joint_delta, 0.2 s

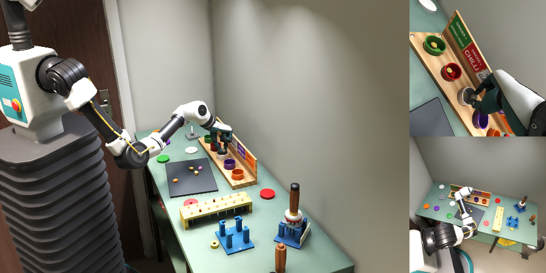R joints 11 25 93 4 -71 14, 490 -440 67, -6 -20 -98, 96 -27 0, 4, tips 15 33 124, 16 58 126, 7 45 63, -10 43 55, -22 41 51. Torso joints 443. Base. Camera -712 -1261 873, 71 54 -46, 58 -81 -6

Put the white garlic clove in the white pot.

R496497487500522496496t501511497i502488496m500500500r500499500l501499501 B500500500
